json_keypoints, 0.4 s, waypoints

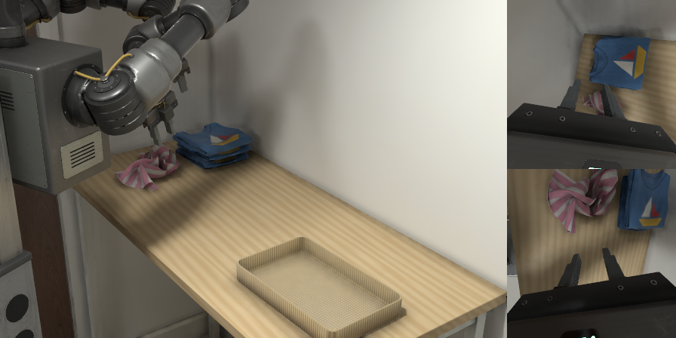R 447 -66 174, 39 12 -91, 92 -10 38, 40. L 669 47 240, 47 16 -87, -37 -86 -36, 39. Base. Camera -939 -1204 867, 78 48 -41, 53 -85 0
{"right": {"points": [400.5, -79.9, 283.5, 419.5, -63.0, 162.4, 475.0, -69.2, 185.3]}, "left": {"points": [612.2, 27.6, 343.6, 658.5, 21.4, 229.3, 680.0, 71.7, 250.2]}, "base": [0.0, 0.0, 0.000]}

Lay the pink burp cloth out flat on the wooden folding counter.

{"right": {"points": [429.7, -59.8, 247.7, 431.2, -54.5, 124.4, 482.4, -33.4, 139.3]}, "left": {"points": [612.5, 27.7, 343.5, 658.7, 21.5, 229.1, 680.2, 71.8, 250.1]}}
